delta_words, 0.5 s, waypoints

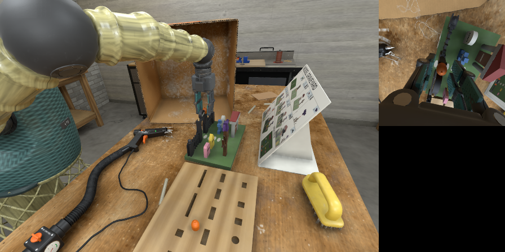R 38 336 701, 0 100 0, 91 0 -41, 36. Base. Camera 479, -4 51 86, 100 8 0

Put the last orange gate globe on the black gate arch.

R up 35 near 4
